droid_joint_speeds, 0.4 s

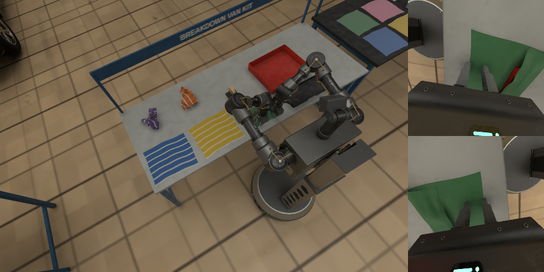R joints 110 6 -115 117 -62 8 112, 421 -61 14, 0 0 -100, -100 6 0, 26. L joints 109 7 -114 117 -62 8 107, 422 66 15, 0 0 -100, 100 -1 0, 26. Torso joints 605. Base. Camera -134 696 1407, 43 -15 -89, -48 -87 -9

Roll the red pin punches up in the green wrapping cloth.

[-0.02, 0.00, -0.01, -0.01, 0.00, -0.01, -0.01, 0.76, -0.02, 0.00, -0.01, -0.01, 0.00, -0.02, -0.01, 0.76, -0.001, 0.000, 0.000, 0.000]
